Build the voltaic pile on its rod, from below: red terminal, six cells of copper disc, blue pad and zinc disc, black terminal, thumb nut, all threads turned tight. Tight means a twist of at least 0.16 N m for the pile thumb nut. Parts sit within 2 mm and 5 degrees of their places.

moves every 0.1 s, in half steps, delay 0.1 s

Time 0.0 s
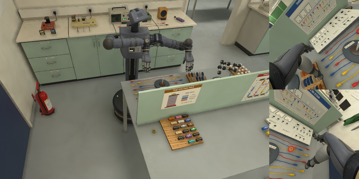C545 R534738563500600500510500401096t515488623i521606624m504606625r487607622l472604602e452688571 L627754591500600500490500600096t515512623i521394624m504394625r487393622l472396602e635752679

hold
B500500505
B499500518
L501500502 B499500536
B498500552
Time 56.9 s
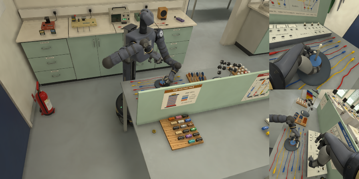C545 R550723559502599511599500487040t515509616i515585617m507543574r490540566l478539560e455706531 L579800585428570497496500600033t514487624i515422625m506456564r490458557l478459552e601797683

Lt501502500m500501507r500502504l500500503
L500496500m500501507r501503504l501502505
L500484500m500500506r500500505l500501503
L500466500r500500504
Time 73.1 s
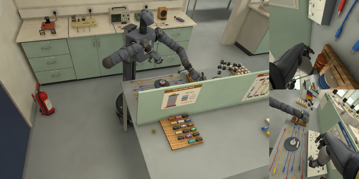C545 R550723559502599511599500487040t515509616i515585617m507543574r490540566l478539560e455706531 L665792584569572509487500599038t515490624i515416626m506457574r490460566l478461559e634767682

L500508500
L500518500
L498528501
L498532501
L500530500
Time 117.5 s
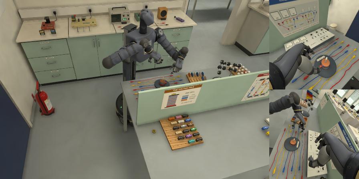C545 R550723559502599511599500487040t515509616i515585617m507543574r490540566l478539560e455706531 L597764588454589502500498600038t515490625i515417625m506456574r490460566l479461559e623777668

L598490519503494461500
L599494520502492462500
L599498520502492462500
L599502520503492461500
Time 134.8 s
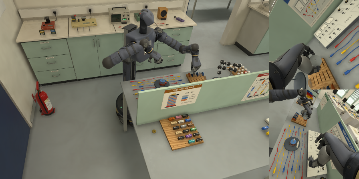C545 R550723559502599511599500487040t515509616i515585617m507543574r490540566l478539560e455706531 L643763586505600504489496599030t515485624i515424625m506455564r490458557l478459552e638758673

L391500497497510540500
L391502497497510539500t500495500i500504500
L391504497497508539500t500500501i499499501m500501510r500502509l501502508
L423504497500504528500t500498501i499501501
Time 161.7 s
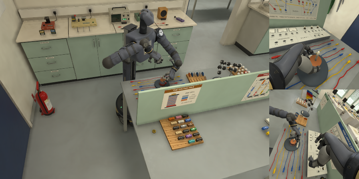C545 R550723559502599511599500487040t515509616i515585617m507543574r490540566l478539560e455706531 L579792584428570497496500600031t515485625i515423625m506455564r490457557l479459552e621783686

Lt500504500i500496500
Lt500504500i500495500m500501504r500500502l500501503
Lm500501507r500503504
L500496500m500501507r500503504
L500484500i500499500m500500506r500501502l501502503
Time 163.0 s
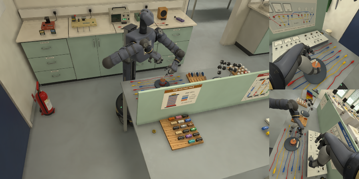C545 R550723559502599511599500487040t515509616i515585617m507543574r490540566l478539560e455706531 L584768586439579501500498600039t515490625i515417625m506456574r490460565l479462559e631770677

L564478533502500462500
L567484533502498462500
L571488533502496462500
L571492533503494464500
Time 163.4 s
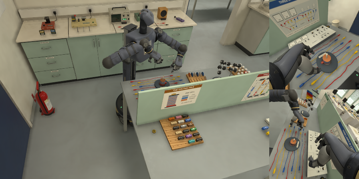C545 R550723560502599511599500487040t515509616i515585617m507543574r490540566l478539560e455706531 L598763593463593502499497600039t515490625i515417625m506456574r490460566l478461559e638760681

L572496535504492463500
L574498534503492461500
L574502534503492461500
L574506534504492463500
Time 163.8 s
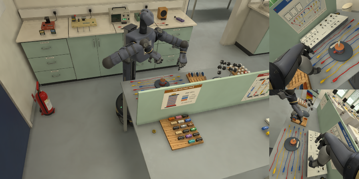C545 R550723559502599511599500487040t515509616i515585617m507543574r490540566l478539560e455706531 L615763600489599503493496600039t515490625i515417625m506456574r490460566l478461559e642753689

L572510535504492463500
L571512533504492463500
L570516531504492463500
L569522532504494463500
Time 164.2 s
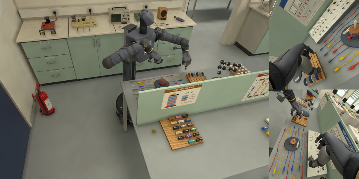C545 R550723559502599511599500487040t515509616i515585617m507543574r490540566l478539560e455706531 L632764608516598506486496599039t515490625i515417625m506456574r490460566l478461559e643749698

L568528531506496462500
L565536530506498462500
L563542526503500461500
L558552525503504461500
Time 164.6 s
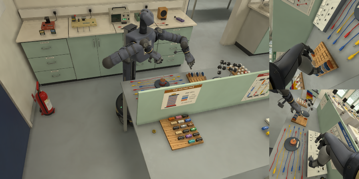C545 R550723559502599511599500487040t515509616i515585617m507543574r490540566l478539560e455706531 L648770614542590511481497598039t515490625i515417625m506456574r490460566l478461559e641749707

L550562524503506464500
L536574519501508469500
L522578511500510475500
L509564504
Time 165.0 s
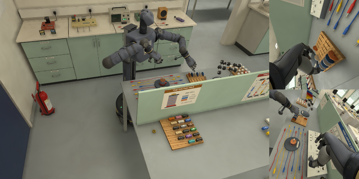C545 R550723560502599511599500487040t515509616i515585617m507543574r490540566l478539560e455706531 L659782619564576511485499599039t515490625i515417625m506456574r490460566l478461559e637752717

L503544501500502496500
L500520500
hold
hold
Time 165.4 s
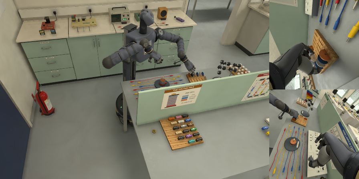C545 R550723559502599511599500487040t515509616i515585617m507543574r490540566l478539560e455706531 L661792619569572509488500599039t515490625i515417625m506456574r490460566l478461559e635755719

hold
L500500500
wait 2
L500508500
L500518500
L500528500
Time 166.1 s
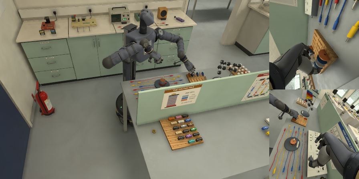C545 R550723559502599511599500487040t515509616i515585617m507543574r490540566l478539560e455706531 L661793620569572509488500599039t515490625i515417625m506456574r490460566l478461559e634755719

L500532500
L497530499
L497522499t500497500i500504500e499502498
L500514500t500496500i500505500
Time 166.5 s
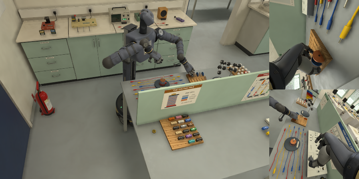C545 R550723559502599511599500487040t515509616i515585617m507543574r490540566l478539560e455706531 L660800619569572509488500599038t515490625i515417625m506456574r490460566l478461559e633758719

L501508502i500505500
L500504500t500496500i500505500
Lt500496500i500505500
Li500505500
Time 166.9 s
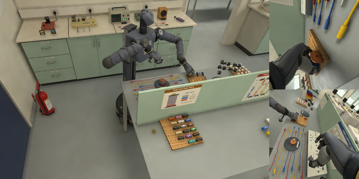C545 R550723559502599511599500487040t515509616i515585617m507543574r490540566l478539560e455706531 L660801619569572509488500599031t515486625i515423625m506456574r490460566l478461559e633758719

Lt500499500i500502500
Lt501494499i501506499m500500498r500500498l501500498
Lt501493499i501507499m500500497r500500497
Lt501492499i501508499m500500497l501500497
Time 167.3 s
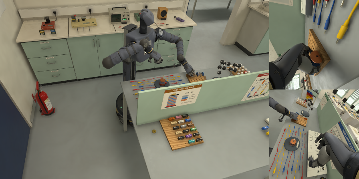C545 R550723559502599511599500487040t515509616i515585617m507543574r490540566l478539560e455706531 L660801619569572509488500599030t515485625i515424625m506456573r490460565l479461558e633758719

L500492500t500492499m500500497r500500497
L500482500m500500497r500500497l500500497
L500474500m500500497
L500464500m500500497r500500497l500499498
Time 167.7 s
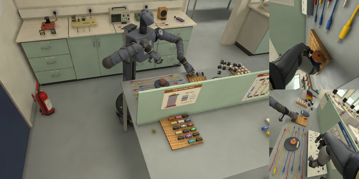C545 R550723559502599511599500487040t515509616i515585617m507543574r490540566l478539560e455706531 L661799619569572508488500599029t515485624i515425625m506456569r490460561l479461555e634757719

L500440500
L495418498500498504500m500500497r500499498l500499498
L483408494501492518500
L469412485501490530500
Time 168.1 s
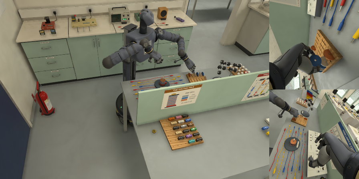C545 R550723560502599511599500487040t515509616i515585617m507543574r490540566l478539560e455706531 L660785619567574509486500599029t515485624i515425625m506456566r490460559l479460553e636753718

L453424478497492536500m500499499r499499499l500499499
L444438474497494539500
L439452473497498539500
L435462470497500539500e515490453
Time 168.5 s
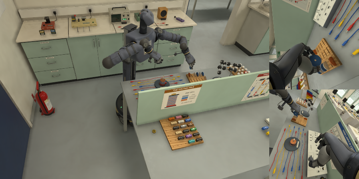C545 R550723559502599511599500487040t515509616i515585617m507543574r490540566l478539560e455706531 L648770615545589511482497598030t515485624i515425625m506455564r490459558l478459552e640749709

L430470469495504540500
L429474467495506540500
L429480467495506540500
L427484468496506537500
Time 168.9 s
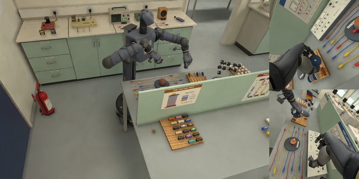C545 R550723559502599511599500487040t515509616i515585617m507543574r490540566l478539560e455706531 L632765608518598507486496599030t515485624i515425625m506455564r490459558l478459552e643749699

L426490466496508537500
L426494466497510539500
L425498464497510539500
L425500464497508539500
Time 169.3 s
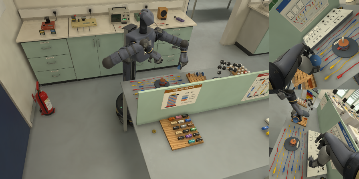C545 R550723559502599511599500487040t515509616i515585617m507543574r490540566l478539560e455706531 L615763600490599504493496600030t515485624i515425625m506455564r490459558l478459552e642752690

L426504466497506539500
L426508466497506539500
L429512467497506539500
L431516468499504539500
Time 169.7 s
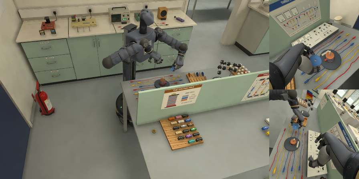C545 R550723559502599511599500487040t515509616i515585617m507543574r490540566l478539560e455706531 L598764593463593503499497600030t515485624i515425625m506455564r490459558l478459552e639759682

L435520470499502539500
L439526473497498539500
L449532478496494537500
L462538485495490532500
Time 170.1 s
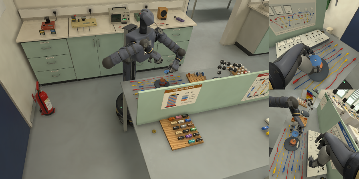C545 R550723559502599511599500487040t515509616i515585617m507543574r490540566l478539560e455706531 L584768586438579502501498600030t515485624i515425625m506455564r490459558l478459552e632769677

L481538495496492521500
L497532502499496510500
L502520503499498503500
hold
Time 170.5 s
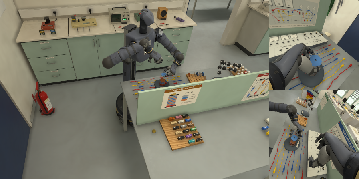C545 R550723560502599511599500487040t515509616i515585617m507543574r490540566l478539560e455706531 L580775585428569498496500600030t515485624i515425625m506455564r490459558l478459552e626777681

hold
hold
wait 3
L499504498
L496508497
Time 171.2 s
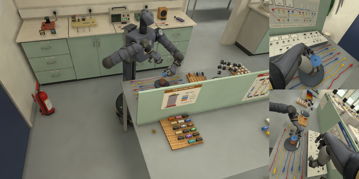C545 R550723559502599511599500487040t515509616i515585617m507543574r490540566l478539560e455706531 L580775585428570497496500600030t515485624i515425625m506455564r490459558l478459552e626778682

L495510496
L495510496
L499508498
L501506502
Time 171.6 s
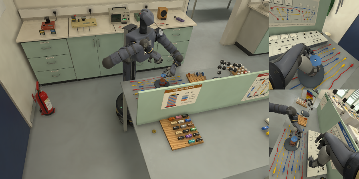C545 R550723559502599511599500487040t515509616i515585617m507543574r490540566l478539560e455706531 L579777584428570497496500600030t515485624i515425625m506455564r490459558l478459552e625779682

hold
hold
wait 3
L500510500
L500524500
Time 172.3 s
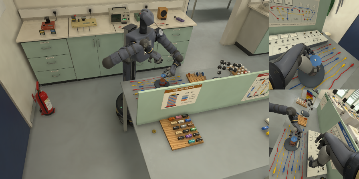C545 R550723559502599511599500487040t515509616i515585617m507543574r490540566l478539560e455706531 L579778584428570497496500600030t515485624i515425625m506455564r490459558l478459552e625779682

L500542500
L500554500
L500548500
L500532500t501494499i501506499r500499500
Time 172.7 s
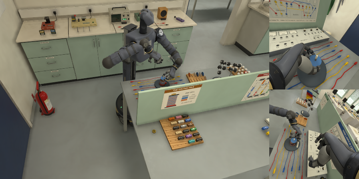C545 R550723559502599511599500487040t515509616i515585617m507543574r490540566l478539560e455706531 L579787584428570497496500600030t515485624i515425625m506455564r490459558l478459552e622782685

L500516500t500498500i500502500
L500508500t500501500i500499500r500501500
Lt500502500i500498500r500501500
Lt500503500i500497500
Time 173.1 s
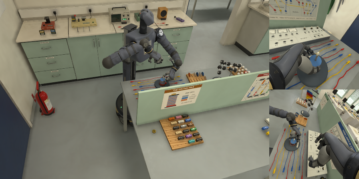C545 R550723559502599511599500487040t515509616i515585617m507543574r490540566l478539560e455706531 L579791584428570497496500600032t515486624i515423625m506455564r490459558l478459552e621783686

Lt500504500i500496500
Li500494500m500501504r500500502l500500502
Lm500500506l500501503
L500498500m500500506r500501506
